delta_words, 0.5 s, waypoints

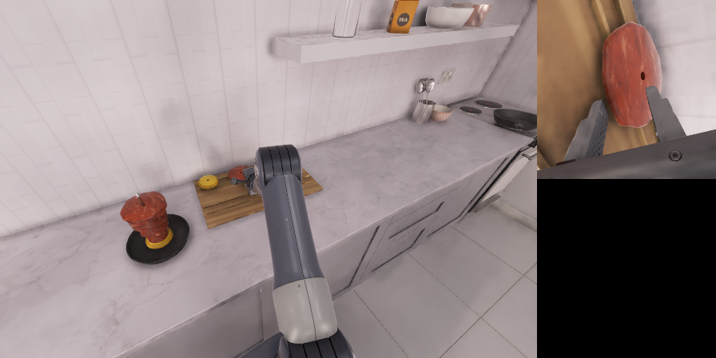R -104 653 801, -35 51 78, -21 -86 47, 41. Base. Camera 701, 0 63 77, 100 0 0

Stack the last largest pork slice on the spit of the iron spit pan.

R left 13 up 4 away 29 B500500500
